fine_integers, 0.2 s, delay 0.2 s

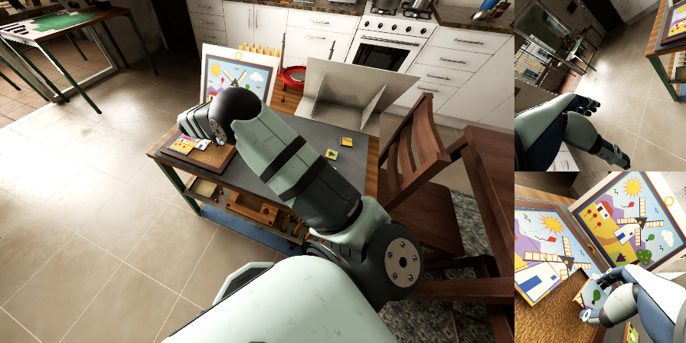R 643 -160 66, -1 0 -100, 65 -76 0, 45, tips 13 10 105, 20 68 106, 6 68 105, -8 36 47. L 454 380 260, 0 0 -100, -99 -15 0, 81, tips 13 10 103, 18 -89 104, 3 -89 105, -11 -90 102. Base. Head -30 55. Camera 117 -33 576, 49 -29 -82, -50 -87 0
64286,-16030,6560,-29457,-10842,71,4527,1285,998,10452,2011,6782,10578,578,6788,10548,-842,3568,4682,45371,38037,26021,-23814,20439,24,8060,1262,1030,10332,1774,-8899,10427,336,-8948,10526,-1055,-9013,10209,0,0,0,-5249,9602

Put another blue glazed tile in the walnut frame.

66029,-14878,5386,-29831,-9813,-99,3038,1378,2401,10268,1956,6079,10524,549,6075,10424,-840,3572,4674,45335,37998,26052,-23806,20436,26,8060,1259,1028,10332,1776,-8899,10427,336,-8948,10526,-1057,-9013,10209,9,6,0,-5254,9602
